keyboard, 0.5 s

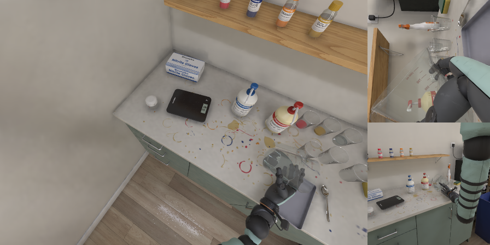R 393 586 97, 10 -49 86, 91 39 12, 96, tips 15 -10 123, 27 112 119, 5 109 124, -16 108 121, -40 101 104. Base. Camera 724, 0 89 45, 100 0 0

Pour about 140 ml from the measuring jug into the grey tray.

> d1 f1 i6 j3 x6 thumb 0 -1 0 index 0 1 0 ring 0 -1 1
